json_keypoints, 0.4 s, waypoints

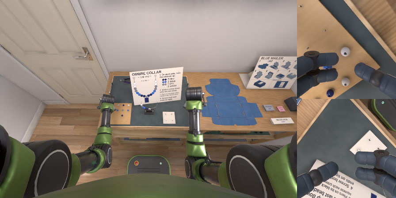R 480 -273 1028, -1 0 -100, -74 67 0, 20, tips 0 -19 129, 12 18 131, -12 18 131. L 533 314 862, -1 0 -100, 75 66 -1, 20, tips 0 19 129, 12 -18 130, -12 -18 130. Base. Camera 100 1 1769, 50 1 -87, 1 -100 0
{"right": {"points": [481.2, -272.7, 1147.8, 495.3, -286.3, 1027.7, 465.5, -259.6, 1027.9], "thumb": [0.0, -18.9, 129.3], "index": [11.5, 18.3, 130.7], "middle": [-11.5, 18.3, 130.7]}, "left": {"points": [533.5, 314.6, 981.9, 547.6, 327.3, 861.7, 518.0, 300.9, 862.0], "thumb": [0.0, 18.7, 129.1], "index": [11.5, -18.1, 130.3], "middle": [-11.5, -17.9, 130.4]}, "base": [0.0, 0.0, 0.000]}

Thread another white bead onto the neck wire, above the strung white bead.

{"right": {"points": [481.0, -273.1, 1147.7, 495.2, -286.8, 1027.7, 465.2, -259.8, 1027.8], "thumb": [0.0, -19.1, 129.4], "index": [11.5, 18.1, 130.9], "middle": [-11.5, 18.1, 130.9]}, "left": {"points": [532.0, 316.1, 936.2, 546.8, 329.3, 816.2, 517.0, 302.8, 816.3], "thumb": [0.0, 18.9, 129.2], "index": [11.5, -17.9, 130.1], "middle": [-11.5, -18.1, 130.5]}, "base": [-0.1, 0.0, 0.000]}
